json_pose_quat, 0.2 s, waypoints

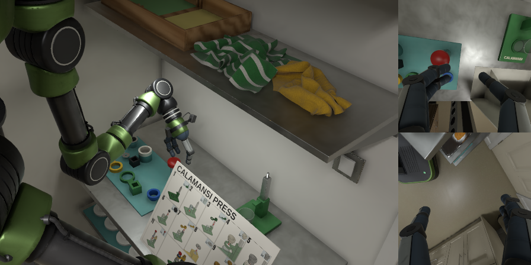R 600 -220 114, 0 0 -100, 100 0 0, 126, tips 0 -75 146, 12 74 147, -12 74 147. L 380 479 193, 14 -3 -99, 59 -80 11, 52, tips 0 35 146, 12 -34 146, -12 -34 146. Base. Camera 330 -596 1088, 8 80 -59, 100 -7 4
{"right": {"position": [0.600, -0.220, 0.114], "rotation": [0.000, -0.707, -0.707, 0.001], "gripper": 0.126, "thumb": [0.000, -0.075, 0.146], "index": [0.012, 0.074, 0.147], "middle": [-0.012, 0.074, 0.147]}, "left": {"position": [0.380, 0.479, 0.193], "rotation": [0.037, 0.946, 0.316, 0.062], "gripper": 0.052, "thumb": [0.000, 0.035, 0.146], "index": [0.012, -0.034, 0.146], "middle": [-0.012, -0.034, 0.146]}, "base": [0.000, 0.000, 0.000]}

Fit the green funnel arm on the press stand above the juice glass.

{"right": {"position": [0.601, -0.220, 0.114], "rotation": [0.000, -0.707, -0.707, 0.002]}, "left": {"position": [0.338, 0.484, 0.201], "rotation": [0.065, 0.876, 0.478, 0.000], "index": [0.012, -0.034, 0.147], "middle": [-0.012, -0.033, 0.147]}}
